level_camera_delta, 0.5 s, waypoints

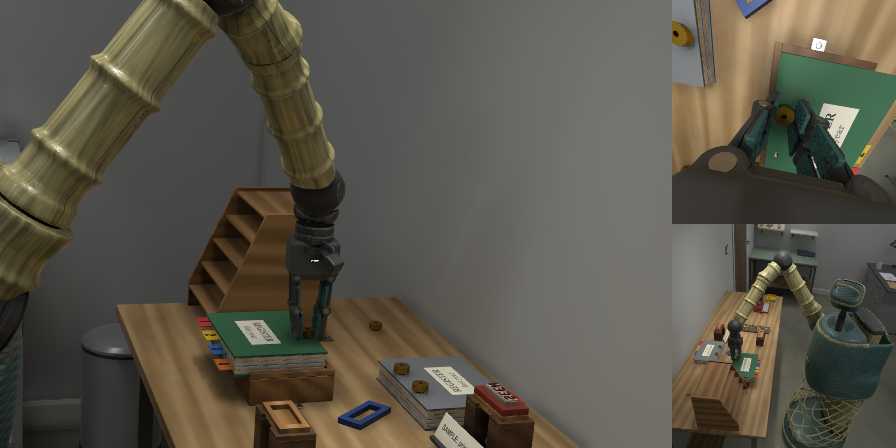R -7 562 1698, -1 100 1, -98 -1 -21, 22. Base. Camera 1467, 2 22 97, 100 -7 0

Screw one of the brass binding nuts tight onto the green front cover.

R500500500499548499478 B501500500
